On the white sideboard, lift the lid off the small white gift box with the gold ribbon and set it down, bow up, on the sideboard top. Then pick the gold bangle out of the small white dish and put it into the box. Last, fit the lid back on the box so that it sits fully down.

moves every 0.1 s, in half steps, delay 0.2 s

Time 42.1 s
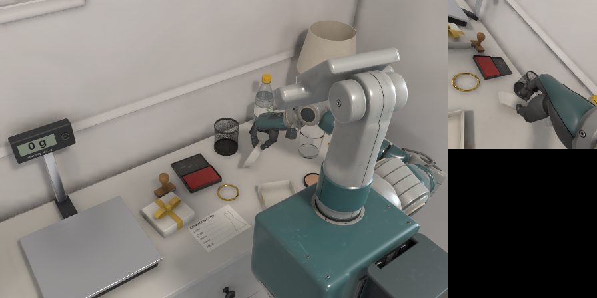C541 R534718508480598510413478545003t515536623i523555625m506554625r490542558l479541553e627690444

R513510490508500514500
R513512490508500514500
R510512489507500515500
R508514490506500513500
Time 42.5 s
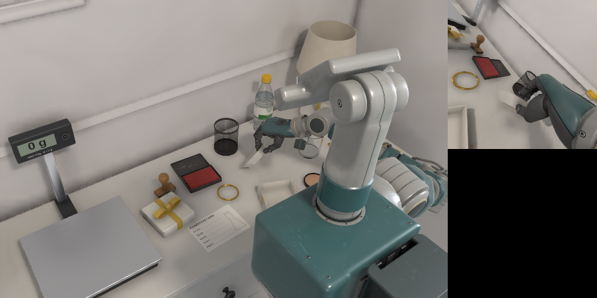C541 R536721506470594516416466543003t515536623i523554625m506554625r490542558l479541553e632692438

R509514492507498512500
R507514493508500514500
R507516493506500513500
R507518493505500511500
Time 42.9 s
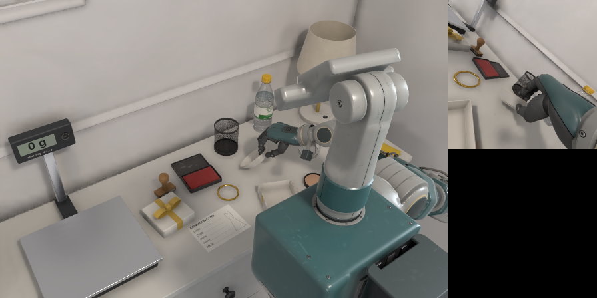C541 R538723505461590520420456541003t515536623i523554625m506554625r490542558l479541553e636694432

R506518494506500510500
R504520495506500510500
R503522493506500510500
R502522496504500507500
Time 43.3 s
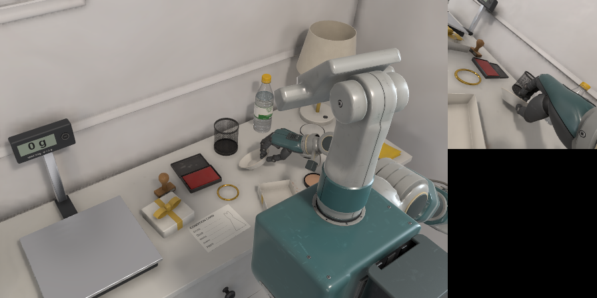C541 R539727505453585524425447539003t515536623i523554625m506554625r490542558l479541553e636698426

R500524496502500503500
R498526497
R498526497
R499522498
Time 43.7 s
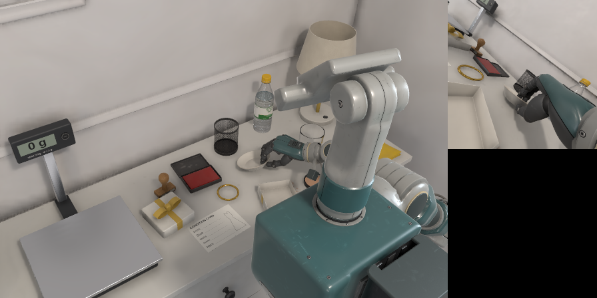C541 R540733504449582527427443538004t515535623i523554625m506554625r490542558l479541553e634703421

R501514497
hold
hold
R498500497
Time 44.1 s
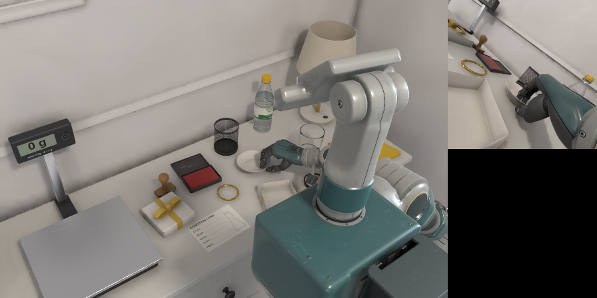C541 R540737504449582527427443538006t515533624i523555625m506554625r490542558l479541553e631706420

Rt500505499i500499500m500499500
Rt500502500
Rt500499500i500501500m500501500
Rm500501500
Rt500498500i500502500m500502500
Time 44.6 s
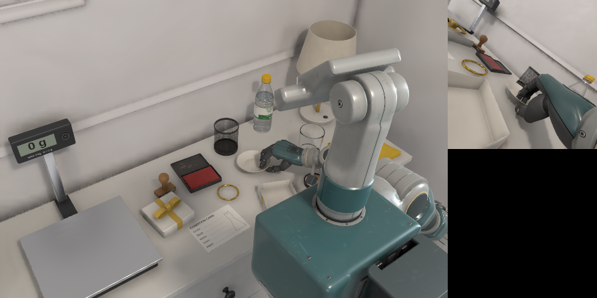C541 R540737504449582526427443538007t515533624i524555626m506554625r490542558l479541553e631706419

Rt500497500i500503500m500503500
Rt500495500i500504500m500505500
Rt500494500m500503500
Rt500493500
Rt500493501
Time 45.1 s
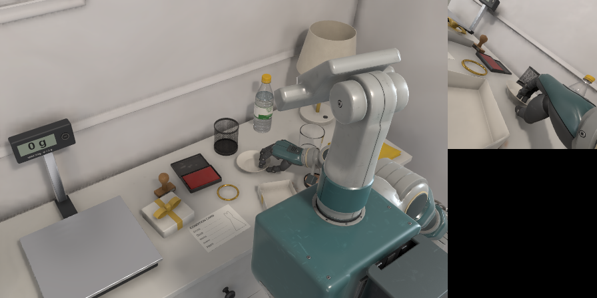C541 R540737504449582526427443538012t515532623i524558625m506558625r490542558l479541553e631706420

Rt500493501
hold
R501500497t500492501i500504500m500504500r500500502l500500502
R507494493t500491502i500505500m500505500r500500503l501498503
R516484488t500491502r500498506l501498503
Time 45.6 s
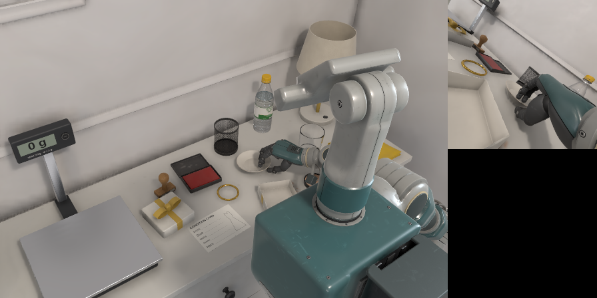C541 R540737504449582526427443538016t515529623i524560625m506560625r490542558l479541553e631706420

R518468484t500492502l501498503
R513454483500498500500t500498501r500500502l500500502
R493456481499492491500t500505500r500500502l500500502
R470464478497484483500t500508499r500500502e520448551
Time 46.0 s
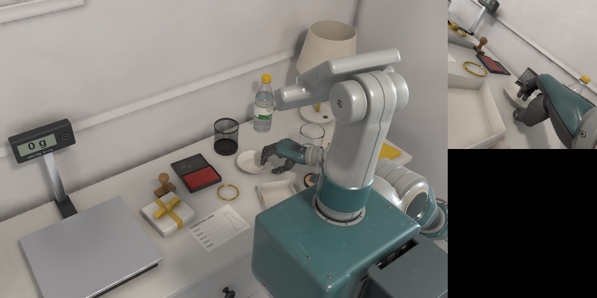C541 R542733503449582526427443538029t515520625i524565625m506565625r490541563l479539556e635704418

R452468475496478479500t500507499l500500502
R443470472495476477500
R439470469496476474500r500499501
R441470468496478474500
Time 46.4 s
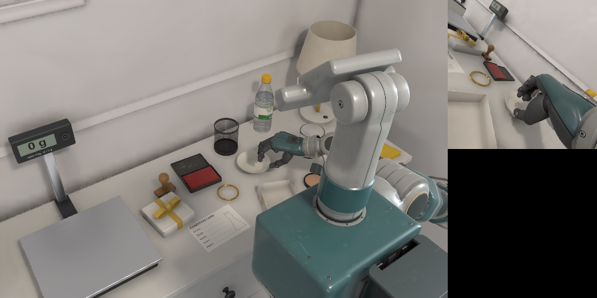C541 R538726498456587520418452531023t515527624i524565625m506565625r490541565l479539559e639694428

R447474471496480479500
R457480475496482482500
R467484480498486485500
R478486487499490491500
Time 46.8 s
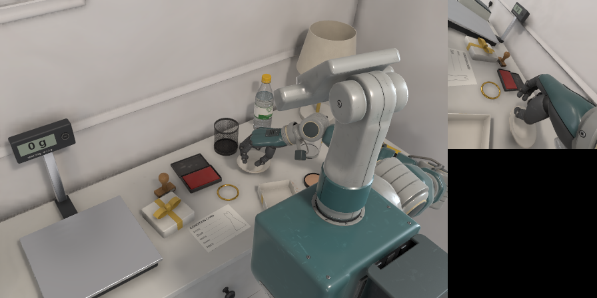C541 R526720492470595511407468517022t515528624i524565625m506565625r490540566l478539559e631691440

R489492490
hold
R499500498500500500500
R499498498
